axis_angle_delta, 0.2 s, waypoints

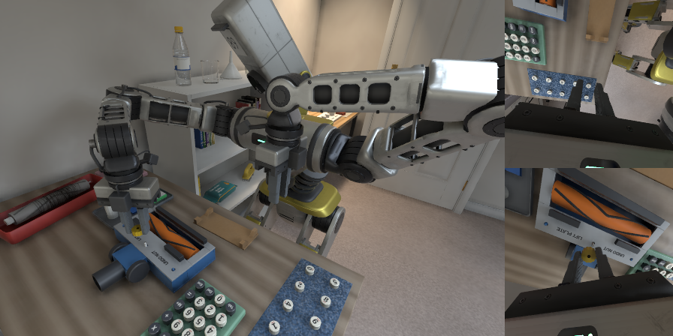R 443 -120 96, 0 0 -100, -59 81 0, 25. L 247 119 190, 0 0 -100, -100 2 0, 22. Base. Camera 635 340 483, -71 -53 -47, -61 79 3

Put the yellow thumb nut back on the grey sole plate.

right position: -0.7 0.8 -0.1; rotation: 0.00 -0.03 1.00 3.4; gripper: 0.0
left position: 0.0 0.0 0.0
base: 0.0 0.0 0.0
